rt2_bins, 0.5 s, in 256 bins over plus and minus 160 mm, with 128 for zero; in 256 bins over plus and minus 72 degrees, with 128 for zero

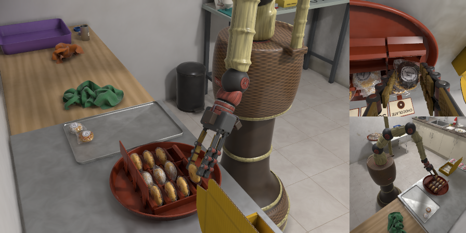R 573 502 84, 60 30 -74, -22 95 21, 46. Base. Camera 980 1226 778, -36 -77 -53, -91 43 -1

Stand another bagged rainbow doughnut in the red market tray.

0 127 128 115 128 133 130 126 128 128 128
